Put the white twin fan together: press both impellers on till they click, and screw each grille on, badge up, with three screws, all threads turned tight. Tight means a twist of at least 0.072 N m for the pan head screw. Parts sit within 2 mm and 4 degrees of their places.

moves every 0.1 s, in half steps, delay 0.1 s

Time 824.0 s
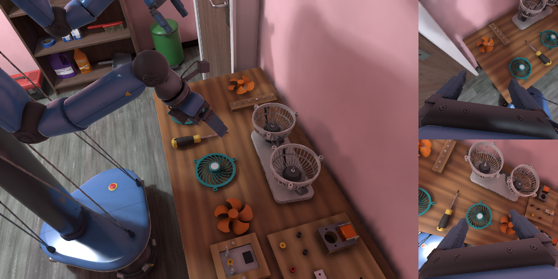C550 R489636377545589509567473430094e387610363 L460627499552583479450509414094e363606478

hold
L499500498503500498500
L501500497505498494500
L499498496511494488500
L499498491521492481500
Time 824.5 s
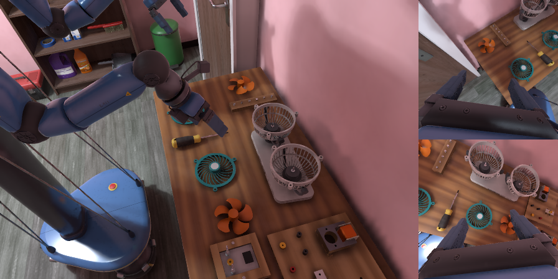C550 R490636377545589509567473430094e387610363 L460627499556581484453516413094e360608475

L498500487530488473500
L499500484535486466500
L496498483535486466500
L498496487529488471500
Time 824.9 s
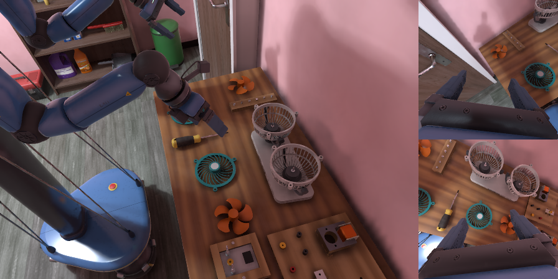C550 R489636377545589509567473430094e388610363 L460627495574567509468546417094e344611466

L499496491521492478500
L498498494514496485500
L501500497507498493500
hold
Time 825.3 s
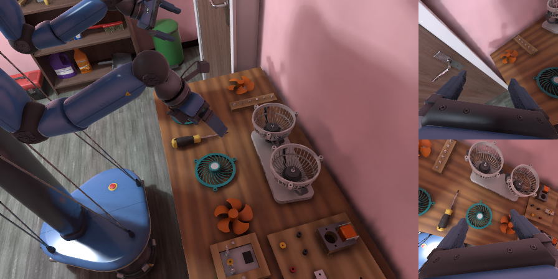C550 R489636377545589509567473430094e388610363 L460627494580556520477559423094e337612464

hold
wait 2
B503498499
B507495497
B512492494
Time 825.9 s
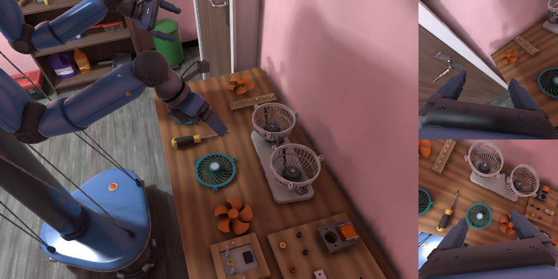C550 R490636377546589509566473430094e389610362 L460626493581556519477559423094e339612463

B517489492
B522486491
B525483489
B528481487
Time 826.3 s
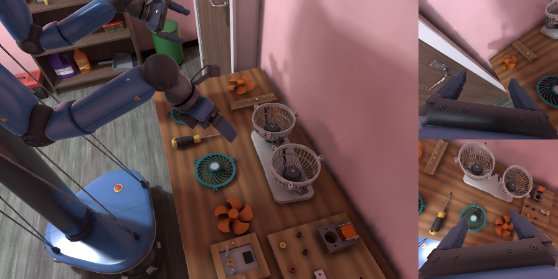C550 R499636370546589508565473429094e398610358 L472626487581556517475559423094e351612460

B531479486
B533478485
B535477484
B536476483
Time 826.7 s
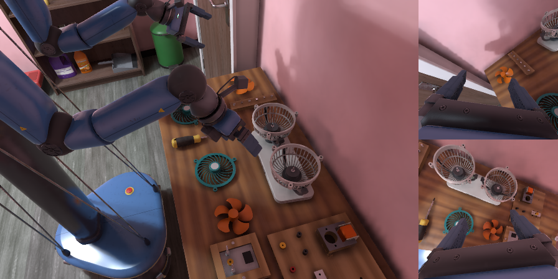C550 R513636358546589506561473426094e413610350 L492626476582556514472559424094e370612454

B536475483
B536476484
B536476484
B534477484
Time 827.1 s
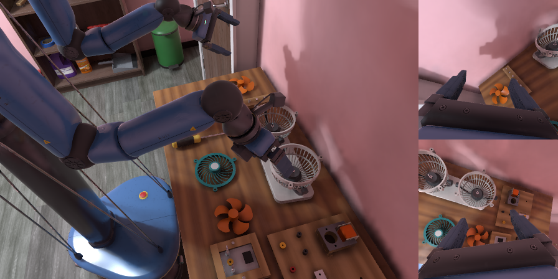C550 R530636343546589504557473423094e428610340 L514627462582556510468559426094e391612447

B532478485
B529481487
B526483488
B523485490
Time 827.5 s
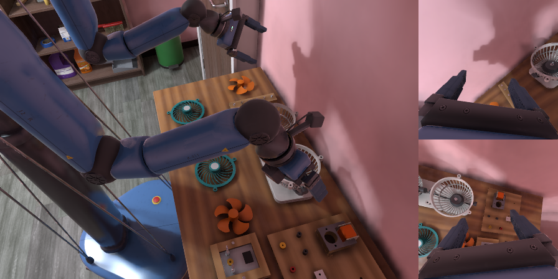C550 R543637329546589502554473420094e441610331 L533627449582556506465559428094e408612440

B519487492
B515491493
B510494495
B505497498
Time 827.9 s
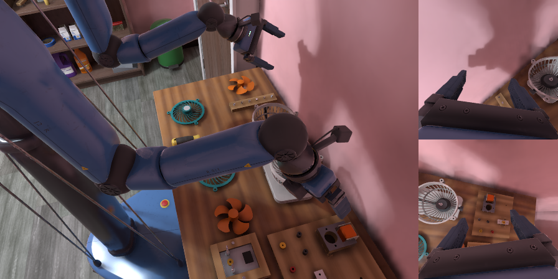C550 R550637321546589501552473419094e447610327 L543627441583556504463559428094e417612436

hold
hold
hold
hold
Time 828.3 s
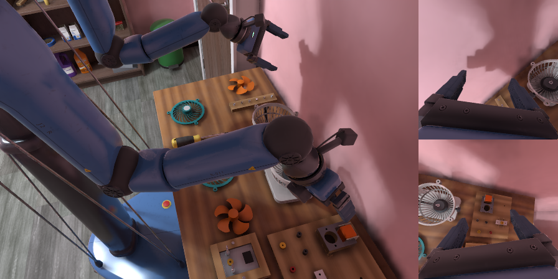C550 R550636321546589500552473419094e447610327 L543626441583556504463559428094e417612436

hold
hold
R500504500 L500504500
R498514501e500516500 L498516501e500516500
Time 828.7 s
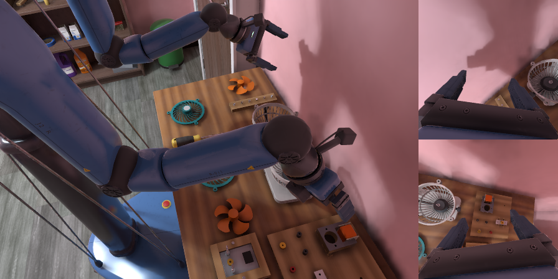C550 R550637321546589500552473419094e447610327 L544627441583556504463559428094e417612436

R498526501e500530500 L498526501e500530500
R500526500e502532499 L498526501e500532500
R502514499e502518499 L502514499e500518500
hold
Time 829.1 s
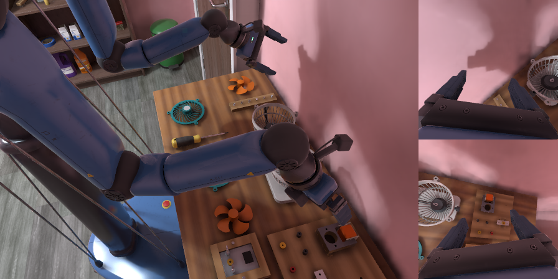C550 R550642321546589500552473419094e447615327 L543632441583556504463559428094e417617436

hold
hold
hold
R498500501 L497502502
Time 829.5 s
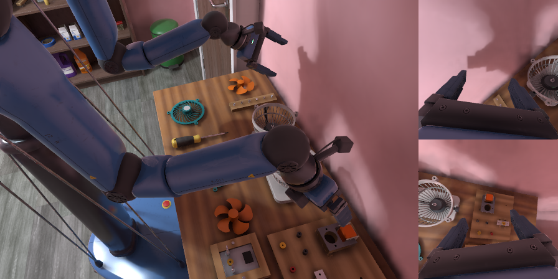C550 R550642321546589500552473419094e447615327 L544632441583556504463559428094e417617436

L496504505499500503500
L493512512498500508500
L487524521500500514500
L476540533500500524500
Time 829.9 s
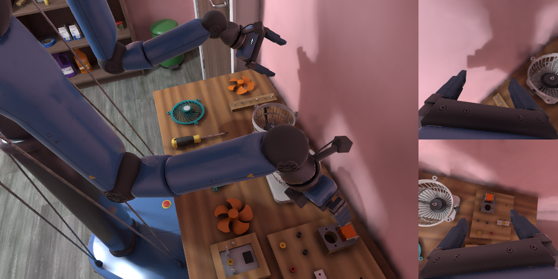C550 R550642321546589500552473419094e447615327 L542634443580560503460557428094e418617436

L468554546498500533460
L460568559498500540460
L453578566500500546460
L450580568499500549500
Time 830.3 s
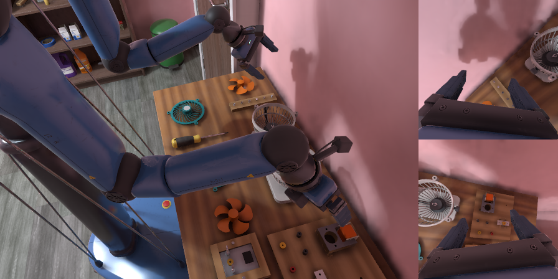C550 R550642321546589500552473419094e447615327 L535648454562579503447544428094e423617437

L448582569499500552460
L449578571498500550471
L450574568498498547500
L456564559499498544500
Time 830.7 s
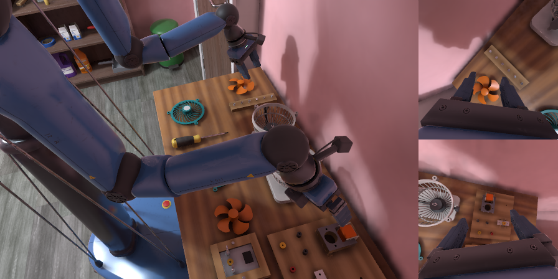C550 R550642321546589500552473419094e447615327 L523665469528596501434520427047e433615442

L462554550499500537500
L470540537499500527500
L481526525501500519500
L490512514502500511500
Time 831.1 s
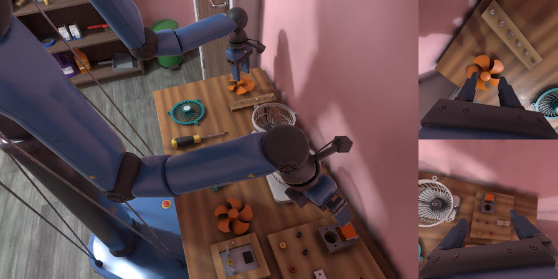C550 R550642321546589500552473419094e447615327 L516677479503600499432502427047e441613447

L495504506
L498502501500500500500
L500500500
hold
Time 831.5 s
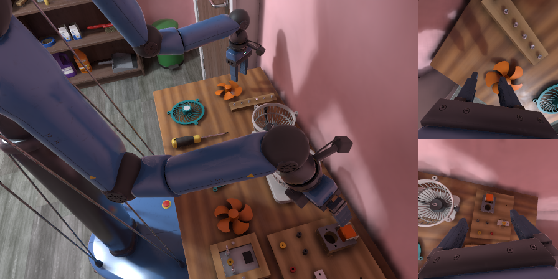C550 R550642321546589500552473419094e447615327 L515678481500600500432500427047e442612448

hold
hold
L496508498
L491518497
L487530495
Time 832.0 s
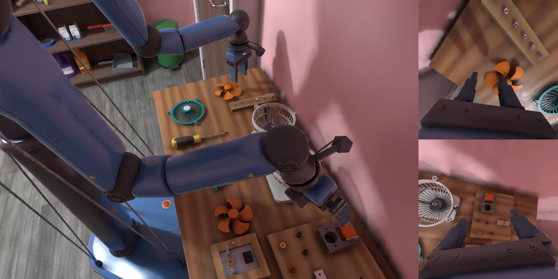C550 R550642321546589500552473419094e447615327 L514680480500600500432500427047e441613447

L488536496
L492530498
L497520499
L497522499500500500460
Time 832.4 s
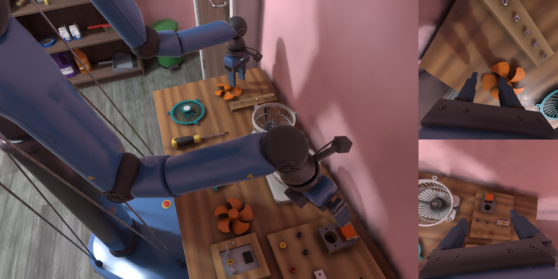C550 R550642320547589501552473419094e447615327 L512684480500600500432500427047e441613447

L497522499500500500460
L497522499500500500460
hold
L502522506504500495465
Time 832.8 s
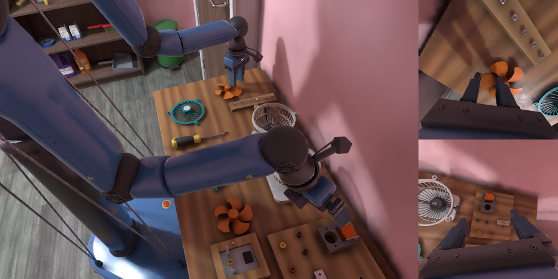C550 R549642320547588501552473419094e447615327 L511684478497600498432496427021e442612448

hold
hold
L507512507
hold
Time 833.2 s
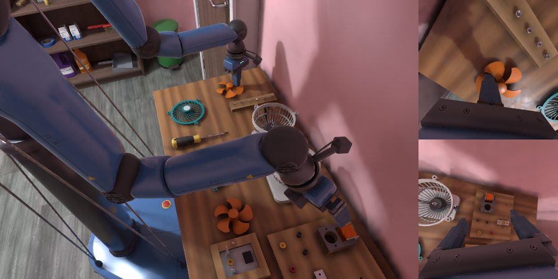C550 R551642321546589500552473419094e447615327 L512687480499600499432499427000e441613447

hold
hold
hold
hold
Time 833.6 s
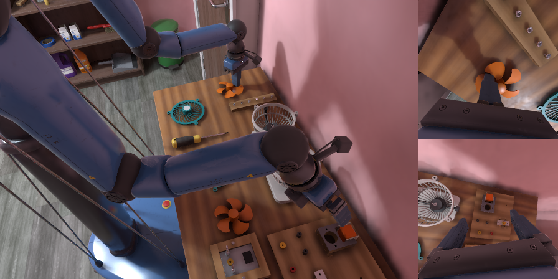C550 R550642321546589500552473419094e447615327 L512686479500600500432500427000e441613447

hold
hold
L502498503
hold
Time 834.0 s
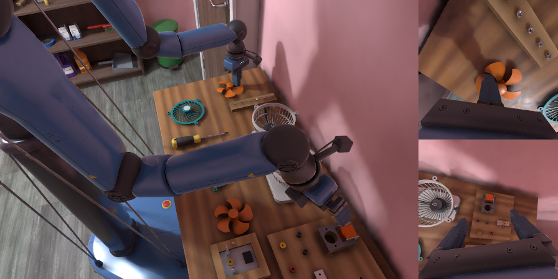C550 R550642321546589500552473419094e447615327 L512687480500600500432500427000e441613447

hold
hold
L500502500
L500500500
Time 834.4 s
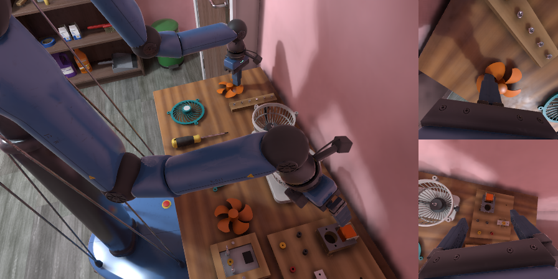C550 R550642321546589500552473419094e447615327 L512686480500600500432500427000e441613447

L500494500
L497488499500500500540
L491480497500500500540
L483472492500500500540
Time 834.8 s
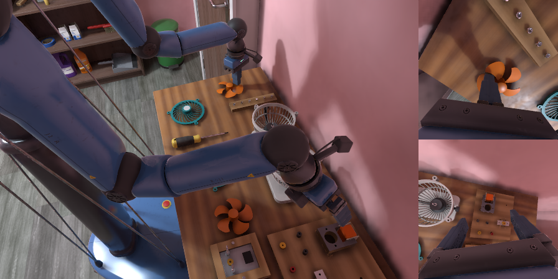C550 R550642321546589500552473419094e447615327 L511684480500600500432500427000e440613447

L473472489500500500540
L467476486500500500540
L470482489500500500531
L483490492
